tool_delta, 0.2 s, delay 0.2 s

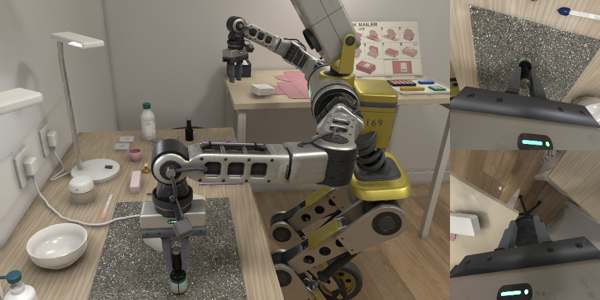R 42 395 1559, 0 100 0, -62 0 -78, 35. L -89 492 575, 0 100 0, -100 0 -8, 18. Base. Camera 1314, 0 42 91, 100 0 0

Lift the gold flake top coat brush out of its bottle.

R500500500500500500500 L502500473500500500482 B500500500
